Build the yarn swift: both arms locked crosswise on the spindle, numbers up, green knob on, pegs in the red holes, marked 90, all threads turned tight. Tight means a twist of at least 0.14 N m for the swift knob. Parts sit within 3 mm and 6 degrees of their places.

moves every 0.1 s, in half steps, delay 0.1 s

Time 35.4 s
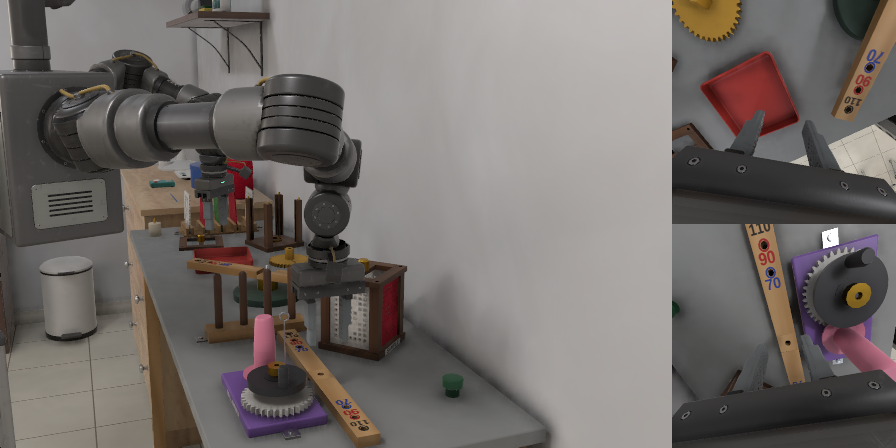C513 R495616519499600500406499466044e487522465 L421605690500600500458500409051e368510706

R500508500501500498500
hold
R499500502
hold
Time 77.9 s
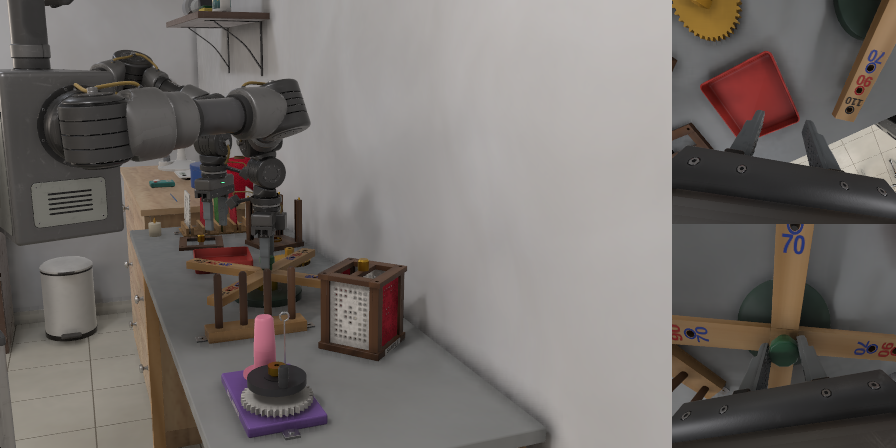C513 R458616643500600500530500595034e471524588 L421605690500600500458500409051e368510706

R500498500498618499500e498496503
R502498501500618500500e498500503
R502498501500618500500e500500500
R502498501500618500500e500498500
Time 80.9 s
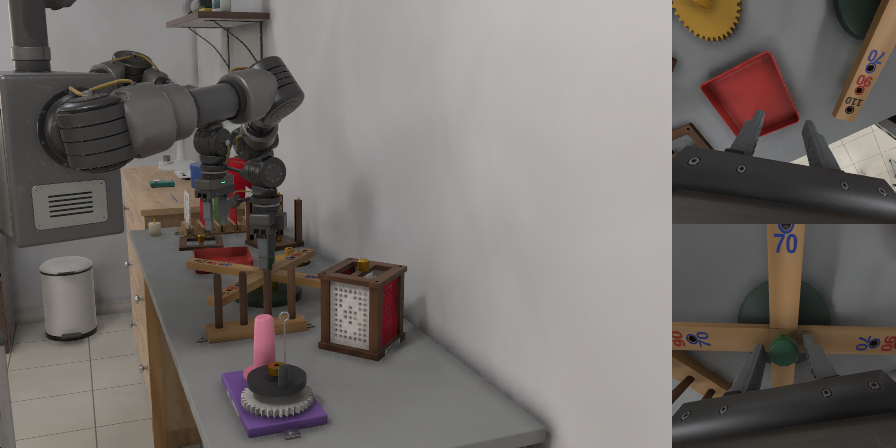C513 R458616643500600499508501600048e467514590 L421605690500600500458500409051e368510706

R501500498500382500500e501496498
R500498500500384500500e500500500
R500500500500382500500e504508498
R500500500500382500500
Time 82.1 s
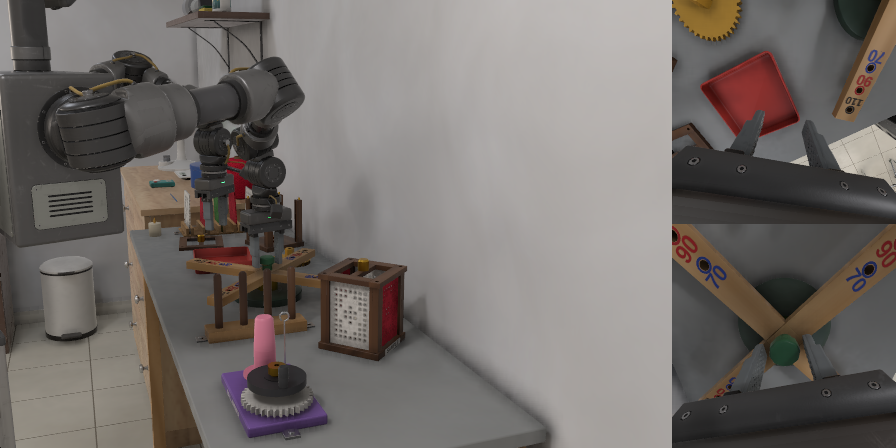C513 R458616643500600500424500435048e467515590 L421605690500600500458500409051e368510706

R498500499500448500500
hold
R498500499
hold
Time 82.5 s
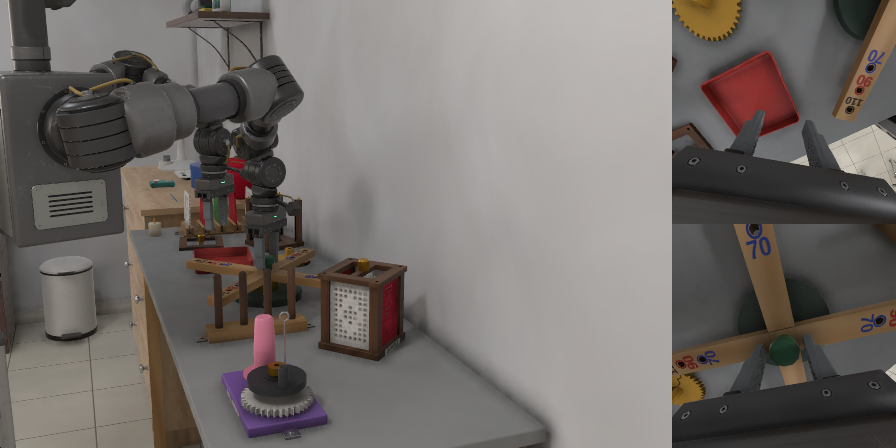C513 R458616643500600500457500410048e467514590 L421605690500600500458500409051e368510706

R500500500500500500478
hold
R500500500
hold
hold
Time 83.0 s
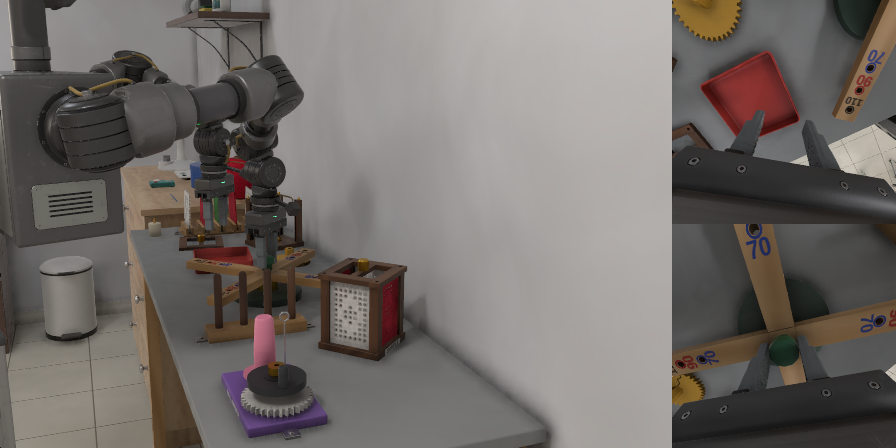C513 R458616643500600499457500410035e467514590 L421605690500600500458500409051e368510706

hold
R502500501502508501500
R502500501502544501500
R502500501500584500500
R502500501500610500500
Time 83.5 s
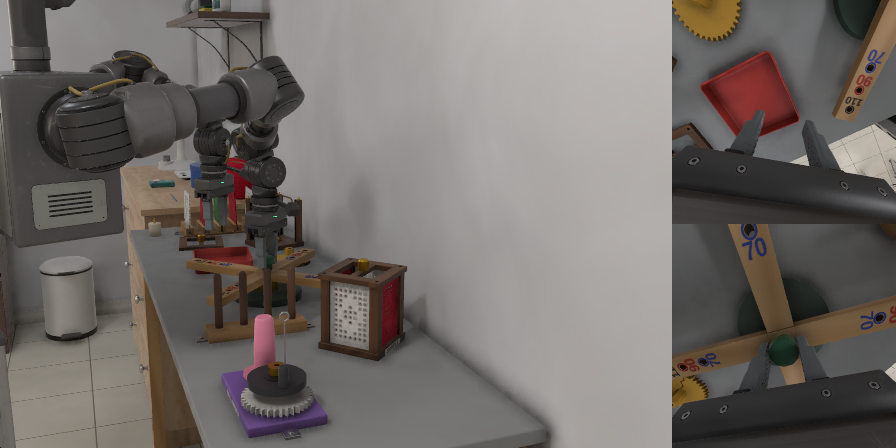C513 R458616643500600500443500418034e468516590 L421605690500600500458500409051e368510706

R502498501500618500500
R502498501500620500500
R502498501501618498500
R502498501501618498500e509520494
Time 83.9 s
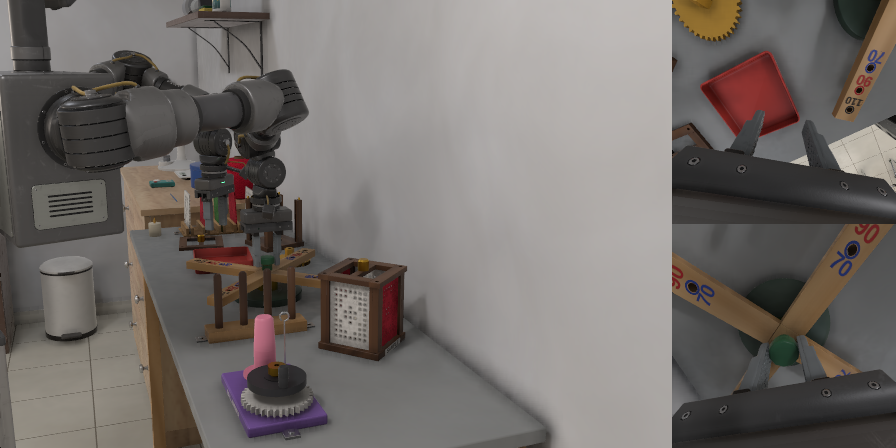C513 R458616643500600499404499472034e470521588 L421605690500600500458500409051e368510706

R502498501500618500500e507512497
R502498501500618500500e500498500
R502498501500618497500
R502498501500618497500e499500502
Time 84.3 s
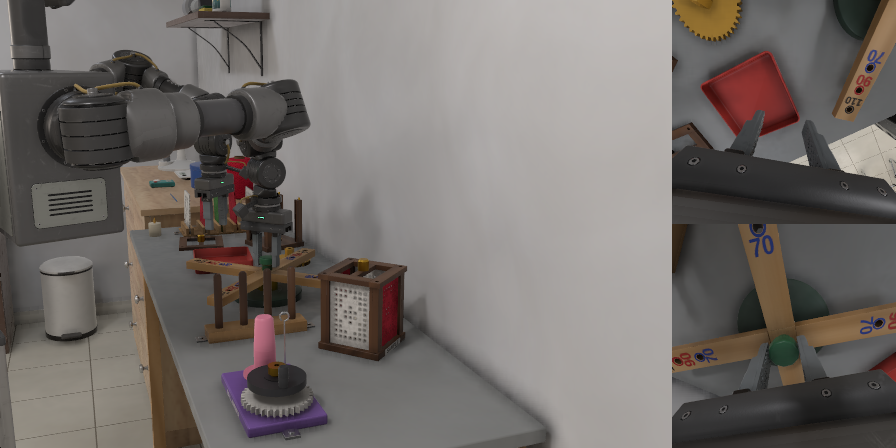C513 R458616643499600500413499548034e471524588 L421605690500600500458500409051e368509706

R502498501500618500500e501498498
R502498501498616499500e498494503
R502498501498616499500e498494503
R502498501500618497500e502498501
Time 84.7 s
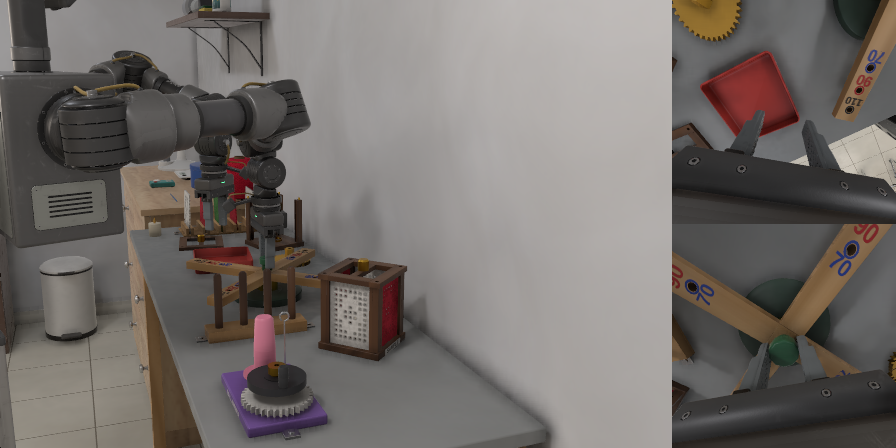C513 R458616643499600500472500596034e471524588 L421605690500600500458500409051e368510706

R502498501500618497500e502498501
R502498501498618499500e498496503
R502498501500618500500e500500500
R502498501500618500500e500500500
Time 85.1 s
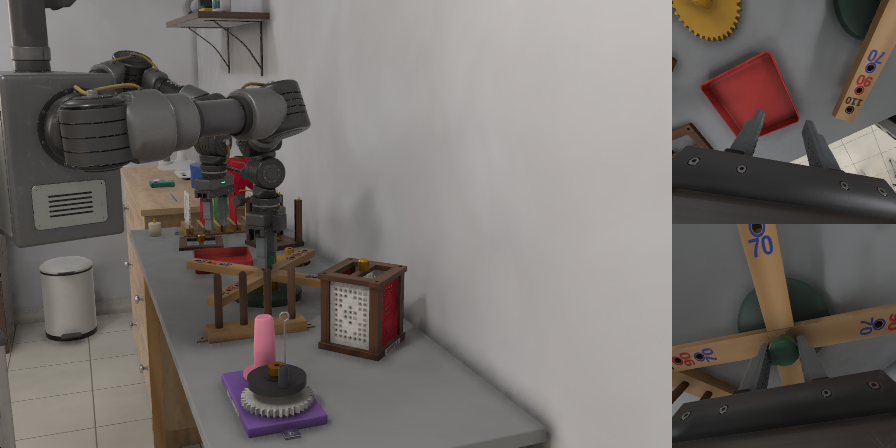C513 R458616643500600500548500588034e471524588 L421605690500600500458500409051e368510706

R502498501500618500500e500498500
R502498501500616500500e500496500
R502498501500616500500e497498500
R502498501500618500500e500502500
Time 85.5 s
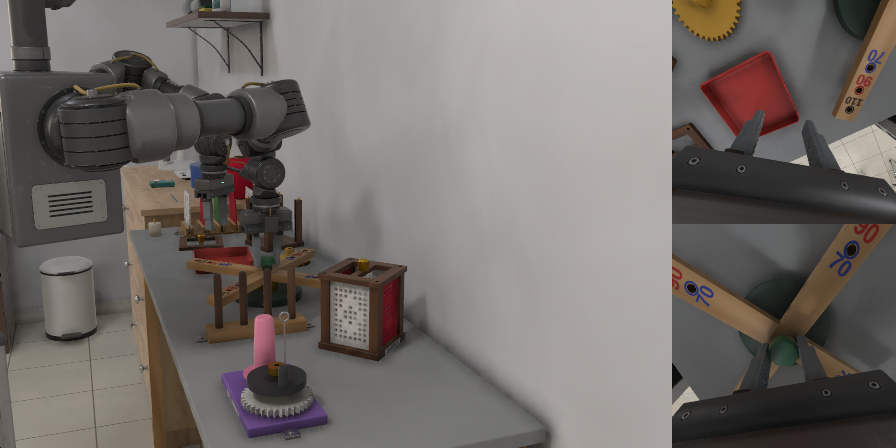C513 R458616643500600500596500528034e471524588 L421605690500600500458500409051e368510706

R502498501500612500500
R501498498500576500500
R501498498500536500500
hold
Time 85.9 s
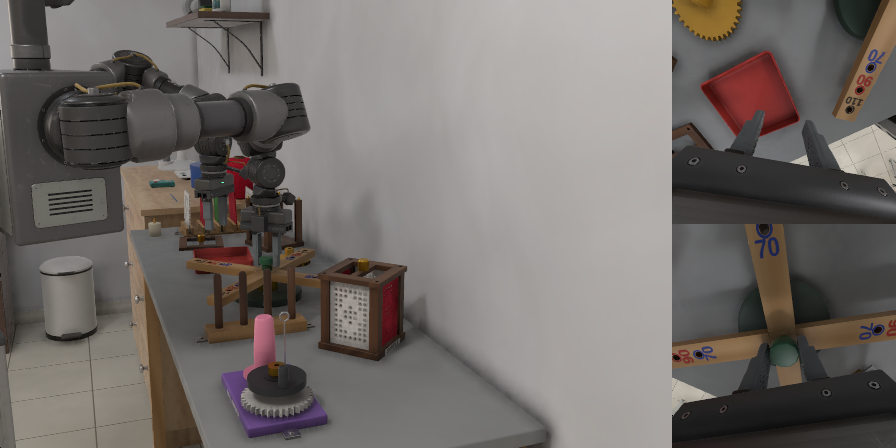C513 R458616643500600500592500462035e471526587 L421605690500600500458500409051e368510706

hold
R500498500500502500514
hold
hold
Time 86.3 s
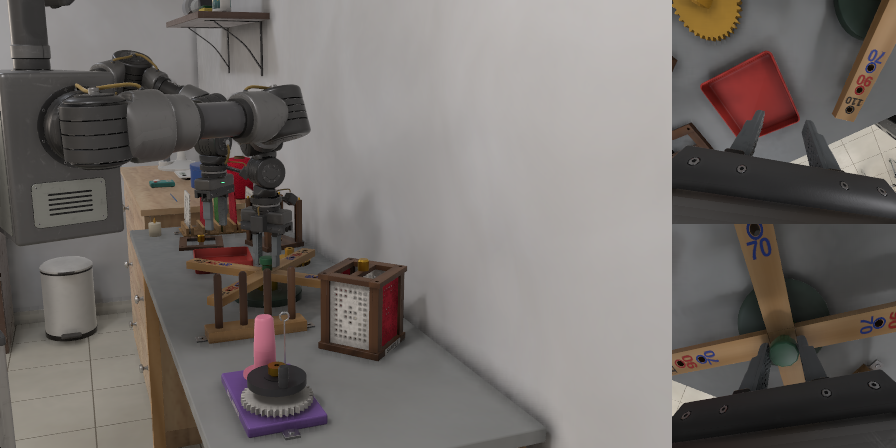C513 R458616643500600500591500458038e471526587 L421605690500600500458500409051e368510706

hold
hold
hold
R500478500e497472500
R502454497e501446496 L502498497
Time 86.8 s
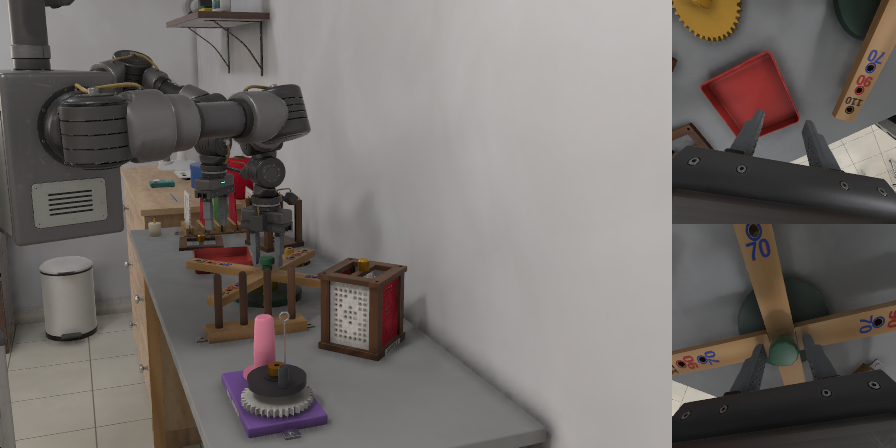C513 R458616643500600500591500458048e471526587 L421605690500600500458500409051e368510706

R509426487 L511492478
R519414470e522426469 L523482457
R540424445e538424446 L538474429
R559440421e553434425 L551468411
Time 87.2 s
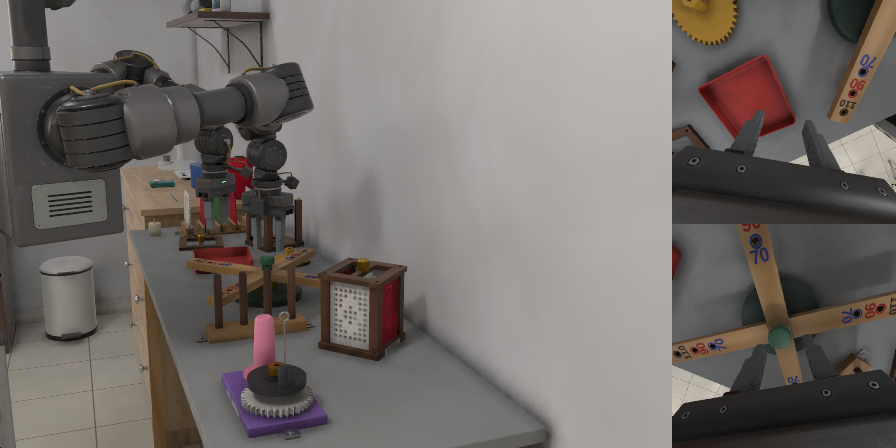C513 R459604641500600500591500458048e473514584 L423604687500600500458500409051e370509704

R569458407e562454409 L554466404
R570462405 L553466408
R569466404 L542472424
R567464406 L530480445e540482465
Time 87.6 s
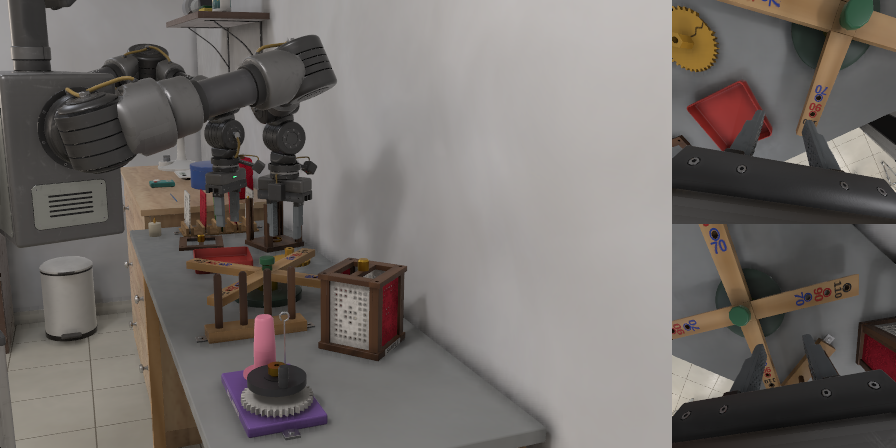C513 R472595624500600500591500458048e484504568 L433598669500600500458500409051e383505696

R567464406e539466400 L517490470
R569464407e526454405 L505496489
R569466407e519454405
R569464407
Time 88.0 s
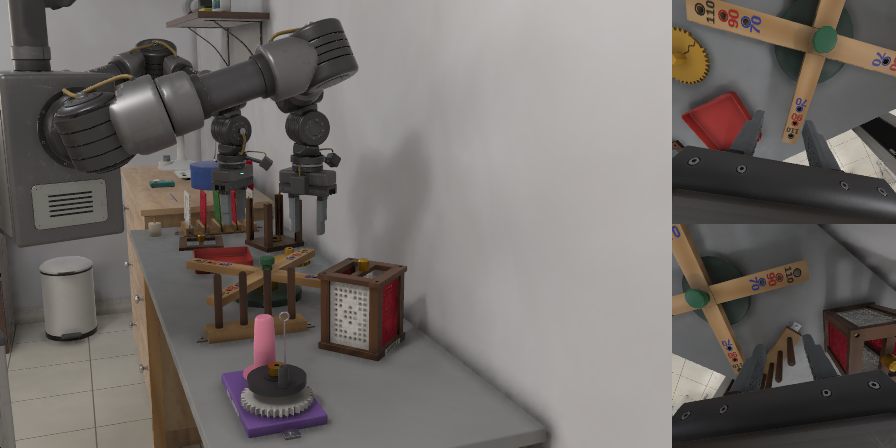C513 R485588606500600500591500458048e492497549 L437595662500600500458500409051e388503691

R569464404
R567466406
R564468410
R560470420e499482426
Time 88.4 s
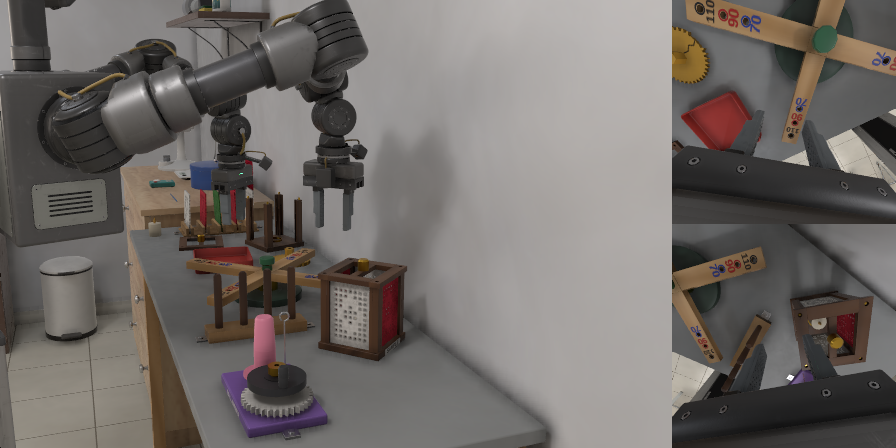C513 R500580585500600500591501458048e495492525 L437595662500600500458500409051e388503691

R547476435
R534480453
R519488474
hold
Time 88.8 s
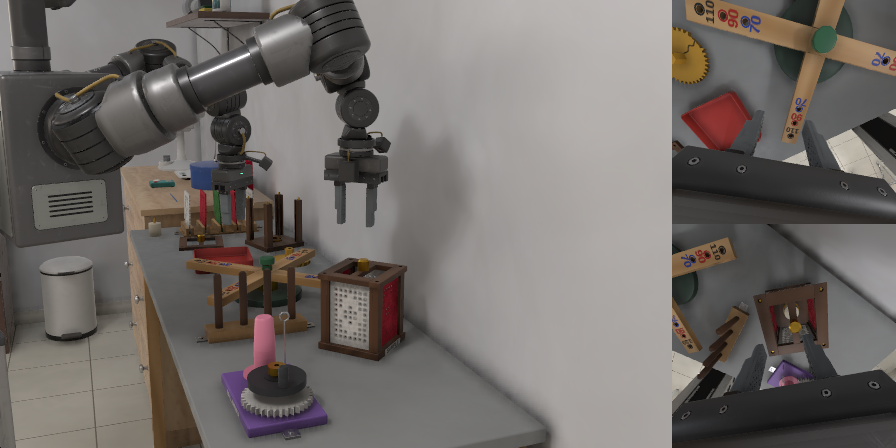C513 R507576574500600500591501458048e495490516 L437595662500600500458500409051e388503691

hold
hold
hold
B499500496
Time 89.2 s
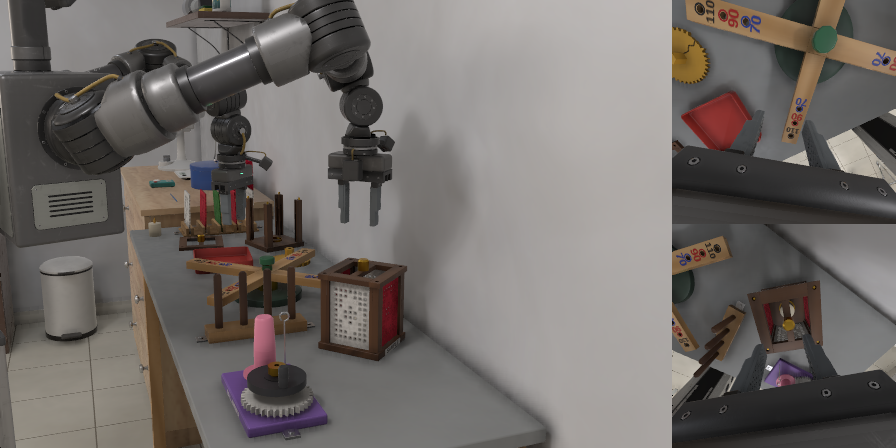C513 R509575573500600500591500458048e495490515 L437595662500600500458500409051e388503691

B498500483
R500500497 L501500498 B495500464
R502500494500502500500 B493500447
R501500491 L503498492 B491500438
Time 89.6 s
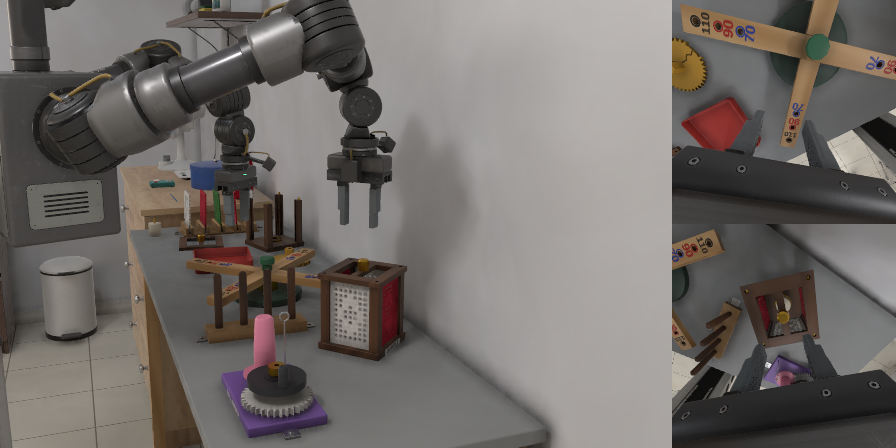C513 R508575566500600499589500453048e492490508 L441595658501600500454500411051e393503689

R500500493 B491501433
B491501435
B492500444
B494500460
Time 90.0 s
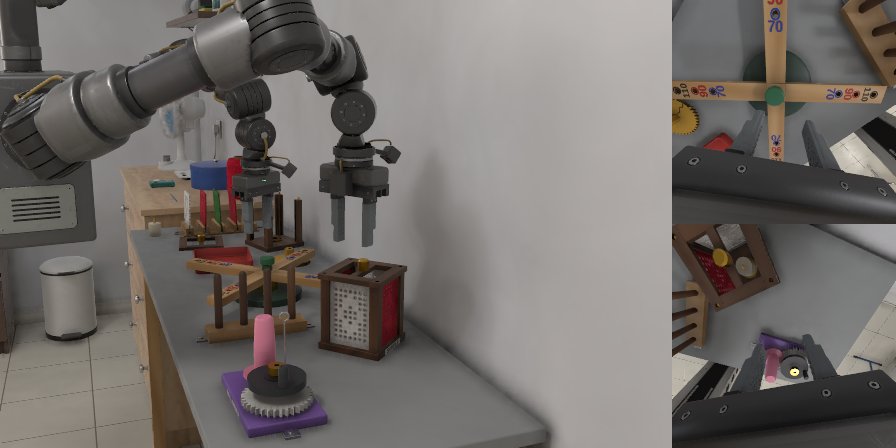C513 R504576534500600500578500437048e477490481 L455595637500600500438500421051e414503677

R498498506 L499500504 B496500477
R500500507
L498500506
R501500506
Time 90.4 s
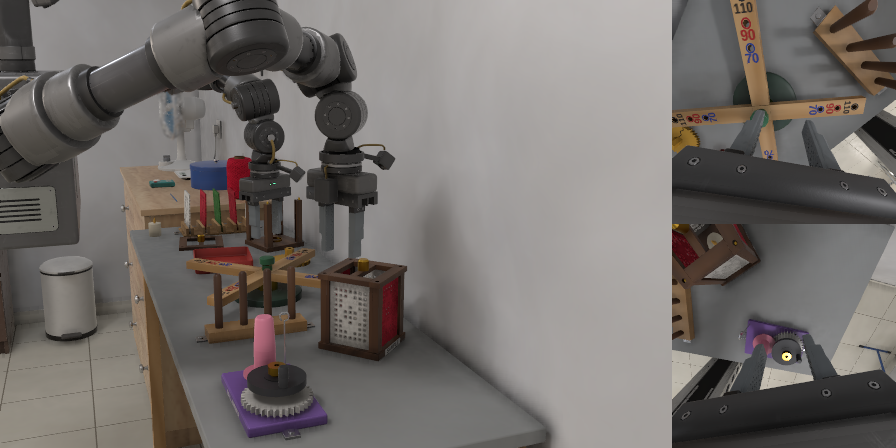C513 R500575521500600500572500431048e469490471 L459595628500600500432500426051e422503671

L499500502
hold
hold
hold
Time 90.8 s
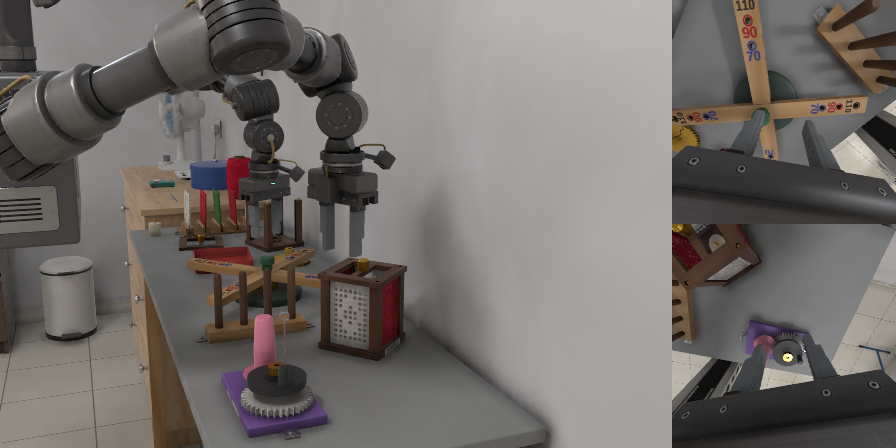C513 R500575522500600500573500431048e469490472 L459595629500600500432500426051e422503672

hold
L508502481500494500490
L517502458500486500500
L530504430500478500500
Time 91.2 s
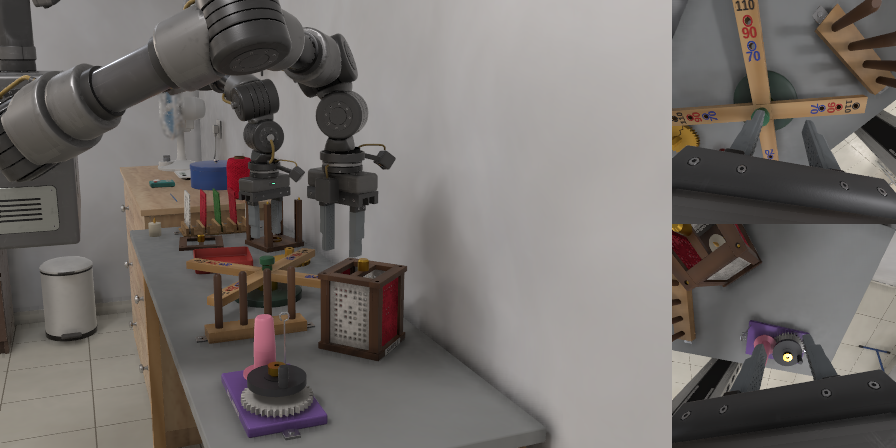C513 R500575522500600500573500431048e469490472 L459595628500600500433500425051e422503671

L538504416500474500500
L543506403500468500500e546510405
L543506398500466500500e540496396
L543506403500468500500e535498392
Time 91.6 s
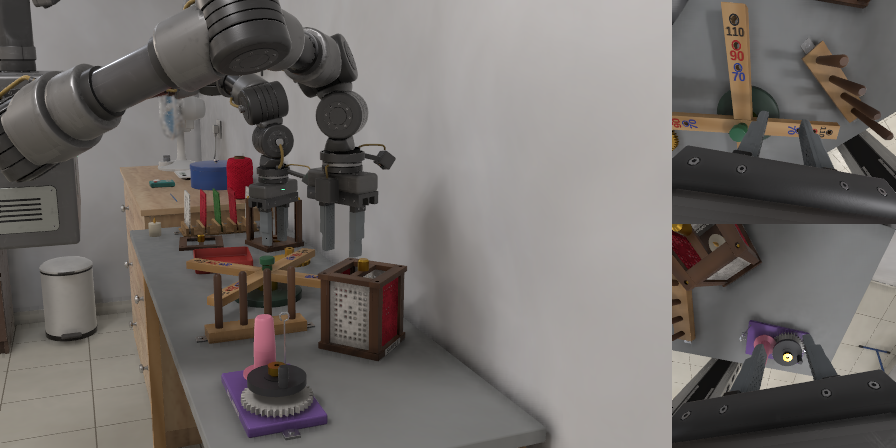C513 R500576522500600500573500431048e469490472 L467596610500600500450500414041e432505652

L538504412500472500500e526506408
L530504430500478500500e520514428
L522504449498484499500e513512448
L511502474
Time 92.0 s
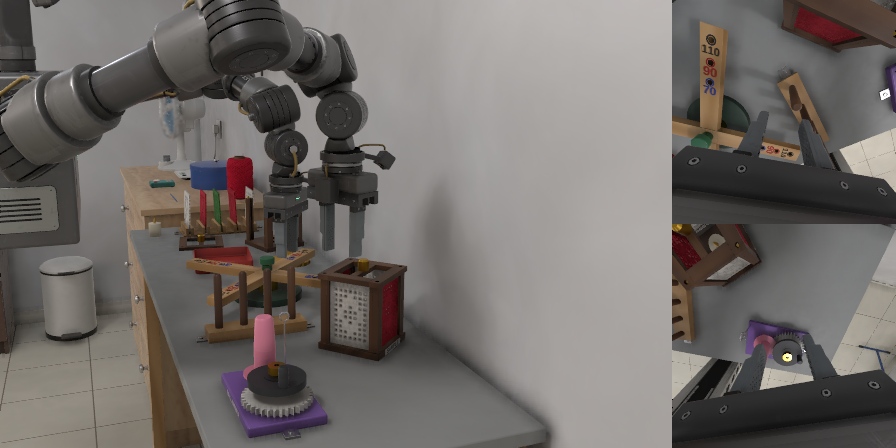C513 R500575522500600500573500431048e470490472 L474597594500600500466500406041e436507636

L504500491498496499500
hold
hold
L500500500
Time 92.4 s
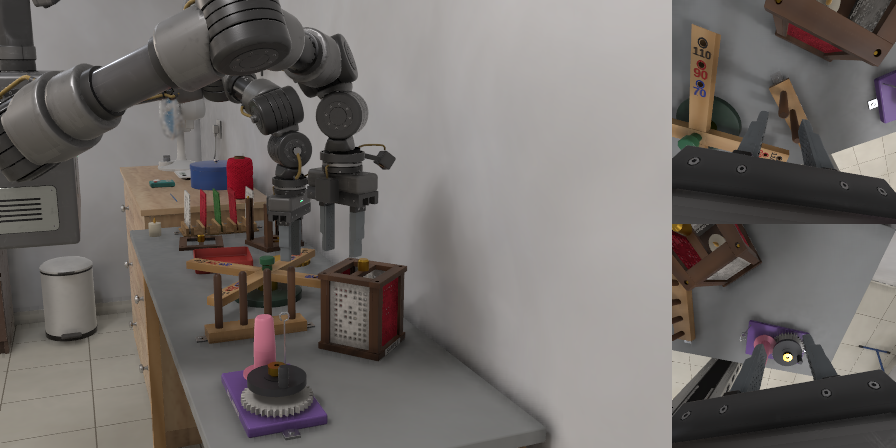C513 R500575522500600500573500431048e469490472 L475597592500600500469500405041e436507635

hold
hold
L500518500
L499536502
L499552502
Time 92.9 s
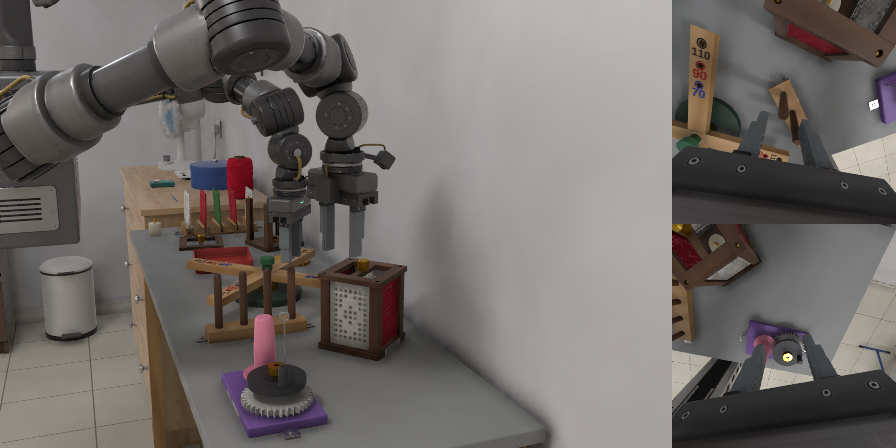C513 R500575522500600500573500431048e469490472 L475599592500600500468500405041e436508635

L500554500
L500554500
L500554500
L499550502
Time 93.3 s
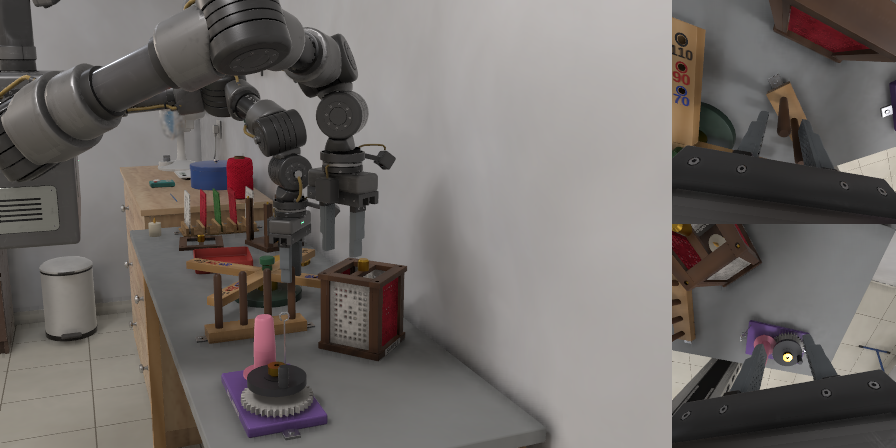C513 R500576522500600500573500431048e469490472 L475610592500600500468500405041e438515635

L500542500
L498526499
hold
hold
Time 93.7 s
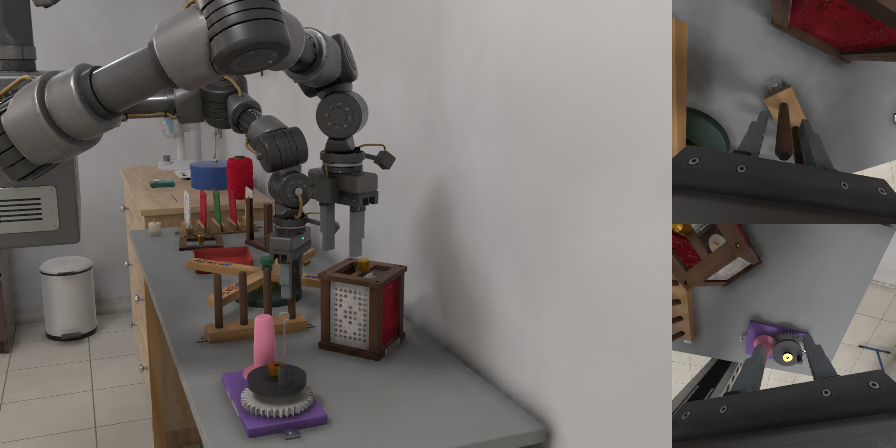C513 R500576522500600500573500431048e469490472 L475617592500600500468500405041e438521634

hold
L500500503502500501460
hold
L500500500
hold
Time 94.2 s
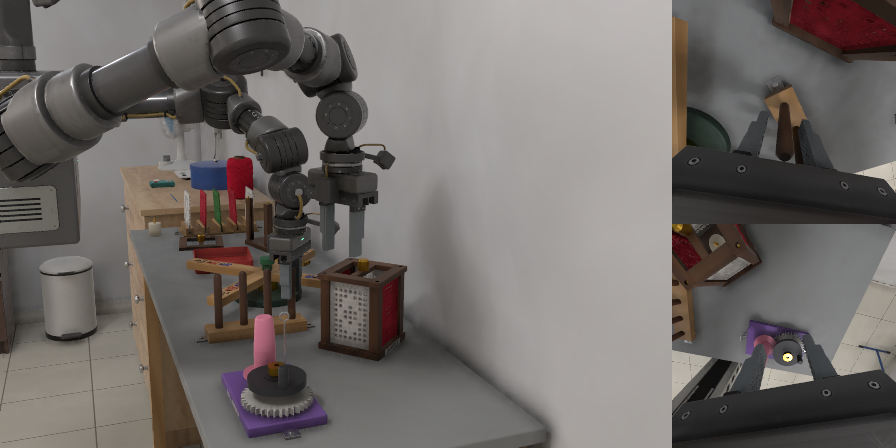C513 R500575522500600500573500431048e469490472 L475617592499600500468500405037e438521633

hold
hold
hold
hold
L500478500
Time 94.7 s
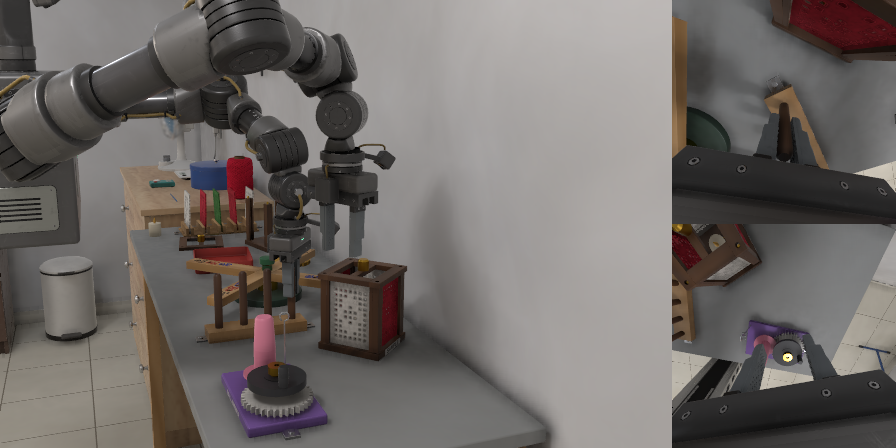C513 R500575522500600500573500431048e469490472 L475617592499600500468500405015e438521633

L500452503e495460507
L500424510e491440516
L499414526e486434530
L499422556500500500500e481442550
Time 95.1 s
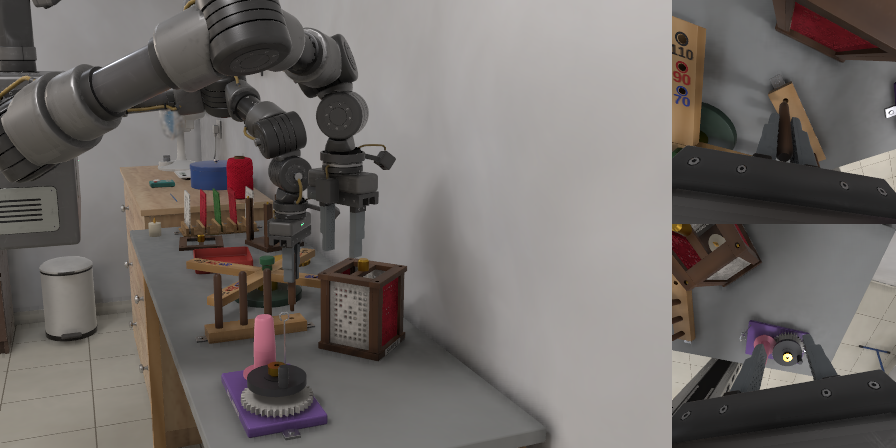C513 R500575522500600500573500431048e469490472 L475607593500600500468500405015e438515635

L500444589e477456570
L501470612e475472580
L503488620
L502500622
